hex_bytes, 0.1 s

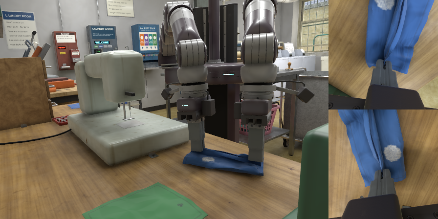R 71 214 547, 3 100 -7, -53 -5 -84, 2. L 188 214 476, -4 99 -9, 48 10 87, 2. Camera 1029, -1 21 98, 100 6 0

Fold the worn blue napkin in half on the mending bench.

7F77D284D800800800F517F98208447E1809800F52
